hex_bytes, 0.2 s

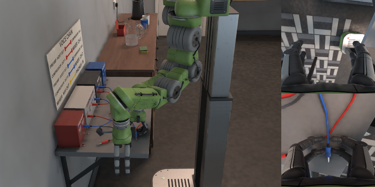R -54 963 1299, -12 99 -2, 99 12 12, 13, tips 18 -15 130, 18 14 130, -18 14 131, -18 -14 131. L -84 752 866, 0 100 0, 1 0 100, 126, tips 18 74 147, 18 -74 147, -18 -74 147, -18 74 147. Base. Camera 962, -1 48 88, 100 3 0

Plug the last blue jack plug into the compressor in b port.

800800800800800800F428008158008007E08008007E1801800820800800800800800800800000800800800800800800800800800800800800800800800
